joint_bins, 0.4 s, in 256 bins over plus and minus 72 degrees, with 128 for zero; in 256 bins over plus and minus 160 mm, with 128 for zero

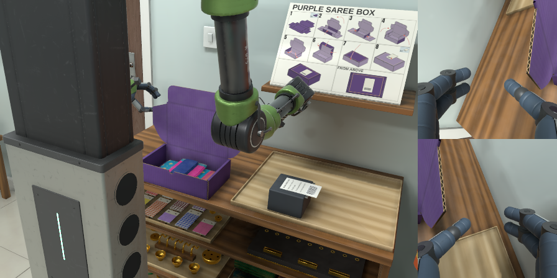R joints 7 6 90 38 -96 -15, 596 -123 217, 66 56 -50, 71 -27 65, 45, tips 0 -31 145, 12 31 146, -12 30 146. L joints 29 14 80 35 -107 -34, 593 309 217, 67 -55 -50, -71 -28 -65, 45, tips 0 32 146, 12 -30 147, -12 -31 147. Torso joints 763. Base. Camera -617 -543 715, 82 41 -41, 46 -89 3

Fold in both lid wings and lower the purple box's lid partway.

125 124 132 128 129 130 91 128 128 128 128 128 128 128 128 128 127 123 134 128 127 130 91 128 128 128 128 128 128 128 128 128 128 128 128 128
